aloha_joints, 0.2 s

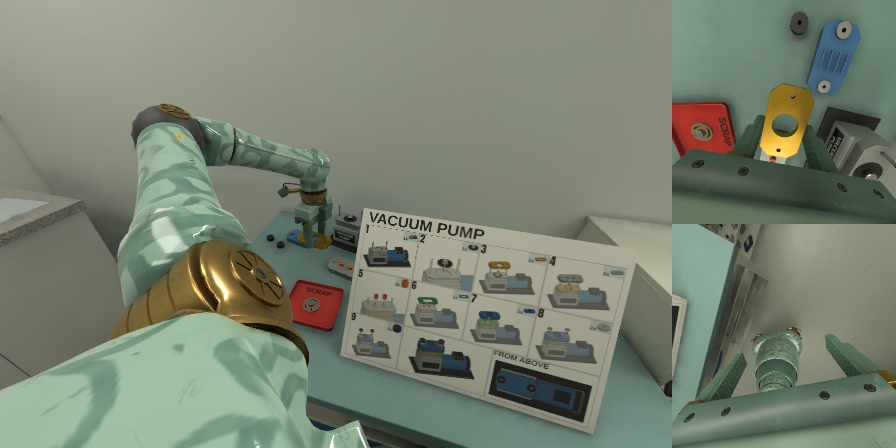R joints 119 39 -105 111 -107 100 -141, 448 -157 1022, 0 0 -100, 0 -100 0, 110. L joints 45 110 -62 96 126 -77 -44, 288 633 931, 0 1 -100, 80 60 0, 52. Torso joints 299. Base. Head 67 33. Camera 116 82 1354, 33 77 -55, 92 -39 0
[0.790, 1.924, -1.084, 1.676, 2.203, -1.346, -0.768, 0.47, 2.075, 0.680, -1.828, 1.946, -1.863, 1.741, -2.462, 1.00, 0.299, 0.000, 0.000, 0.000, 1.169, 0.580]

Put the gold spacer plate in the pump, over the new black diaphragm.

[0.796, 1.851, -0.909, 1.590, 2.252, -1.576, -0.670, 0.40, 2.076, 0.680, -1.827, 1.946, -1.862, 1.742, -2.462, 1.00, 0.298, 0.000, 0.000, 0.000, 1.169, 0.580]
